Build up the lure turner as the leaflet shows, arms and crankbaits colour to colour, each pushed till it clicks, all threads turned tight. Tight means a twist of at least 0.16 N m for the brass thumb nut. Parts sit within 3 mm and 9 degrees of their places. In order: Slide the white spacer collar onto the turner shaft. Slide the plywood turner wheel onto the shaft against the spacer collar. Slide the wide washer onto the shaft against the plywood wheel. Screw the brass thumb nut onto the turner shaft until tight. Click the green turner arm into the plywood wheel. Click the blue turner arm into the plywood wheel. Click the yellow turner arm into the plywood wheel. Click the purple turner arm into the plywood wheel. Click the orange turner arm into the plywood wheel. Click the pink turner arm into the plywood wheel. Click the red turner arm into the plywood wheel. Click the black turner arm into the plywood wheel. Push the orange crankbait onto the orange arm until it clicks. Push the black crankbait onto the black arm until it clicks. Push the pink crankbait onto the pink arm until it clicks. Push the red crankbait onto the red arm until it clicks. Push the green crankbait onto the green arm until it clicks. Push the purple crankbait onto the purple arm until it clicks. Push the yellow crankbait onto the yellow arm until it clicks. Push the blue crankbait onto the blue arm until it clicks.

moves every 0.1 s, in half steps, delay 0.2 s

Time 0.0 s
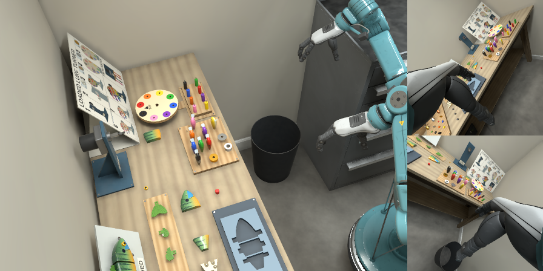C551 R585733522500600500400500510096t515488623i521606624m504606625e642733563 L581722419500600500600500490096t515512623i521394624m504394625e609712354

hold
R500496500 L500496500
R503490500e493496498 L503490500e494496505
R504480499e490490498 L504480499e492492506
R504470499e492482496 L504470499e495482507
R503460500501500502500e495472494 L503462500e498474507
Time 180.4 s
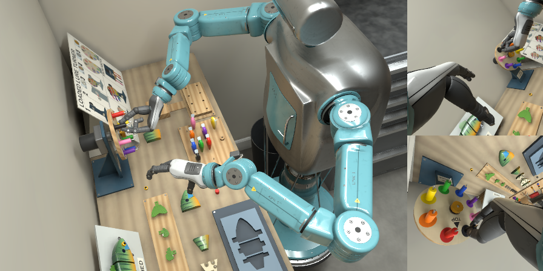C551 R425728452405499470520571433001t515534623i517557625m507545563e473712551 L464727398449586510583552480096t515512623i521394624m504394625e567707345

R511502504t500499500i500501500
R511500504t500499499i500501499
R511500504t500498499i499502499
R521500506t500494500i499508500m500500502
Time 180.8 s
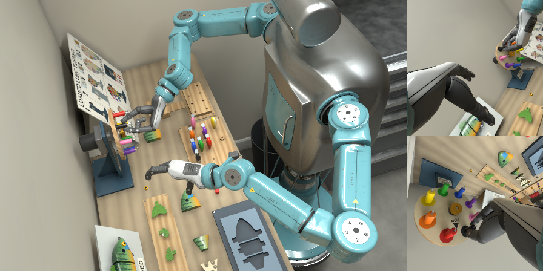C551 R427728452404499471520571432005t515532624i516559625m507545563e473713551 L463727398450586510583551480096t515512623i521394624m504394625e567707345

R534500511m500499507
R545498515507500492500t501497501m499500505
R549498517515498483500m499500503
R547500516524496475500m500498504
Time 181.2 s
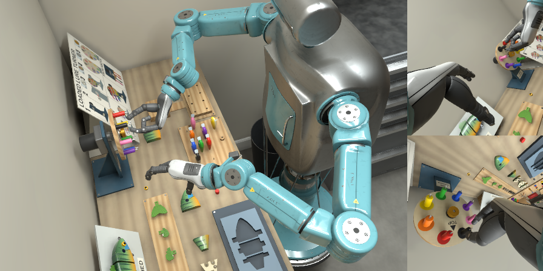C551 R433729455404502471521572433014t515527624i515567625m507544568e474713553 L463727398450586510583551480096t515512623i521394624m504394625e567707345

R542508520530494468500m500499504
R537518524537492463500m500499504
R534526526537490460500
R533532528537488457500m500501502
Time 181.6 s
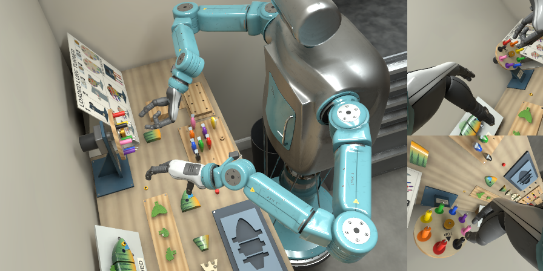C551 R443731459409528470540577450013t515527624i515568625m506543572e473704553 L463727398450586510583551480096t515512623i521394624m504394625e567707345

R531534529537488457500
R531536529536486458500
R531538529534484457500
R531538529533482455500
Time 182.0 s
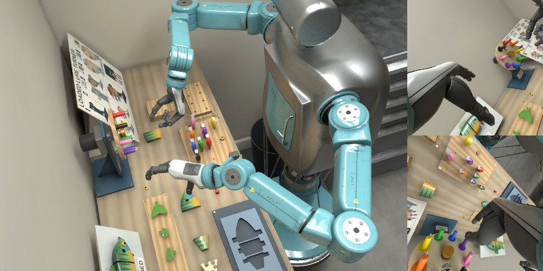C551 R450739465425560474566571475013t515527624i515568625m506543574e472700550 L463727398450586510583551480096t515512623i521394624m504394625e567707345

R530538530532480456500
R528538529529478456500
R528538529527478457500
R527540527526478459500
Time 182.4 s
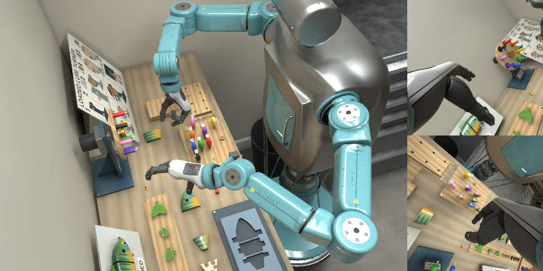C551 R457748471452585481587549500013t515527624i515568625m506543574e471702545 L463727398450586510583551480096t515512623i521394624m504394625e567707345

R526540525524480460500e499516470
R526540523521482462500
R526540520518484468500
R524542517514486473500
